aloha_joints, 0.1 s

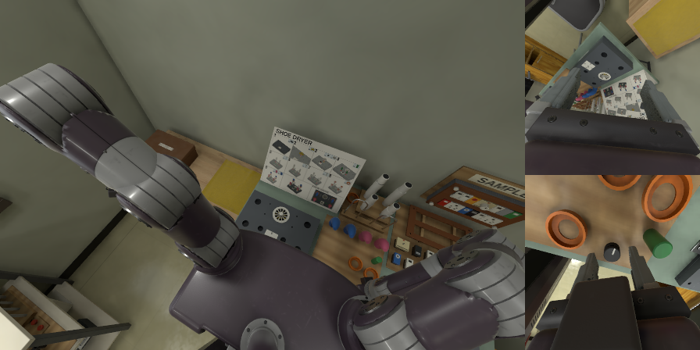R joints 34 58 54 97 0 -28 -64, 203 -284 44, 0 0 -100, 50 -87 0, 50. L joints 85 18 22 114 22 50 -158, 144 436 353, 25 -37 -90, 82 57 -1, 94. Torso joints 886. Base. Camera 1 32 967, 47 24 -85, 45 -89 0
[1.486, 0.314, 0.382, 1.982, 0.377, 0.868, -2.749, 1.00, 0.595, 1.012, 0.937, 1.687, -0.006, -0.497, -1.110, 0.53, 0.886, 0.000, 0.000, 0.000]

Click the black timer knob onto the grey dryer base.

[1.486, 0.314, 0.382, 1.982, 0.377, 0.868, -2.750, 1.00, 0.589, 1.075, 0.937, 1.628, -0.004, -0.502, -1.097, 0.53, 0.886, 0.000, 0.000, 0.000]
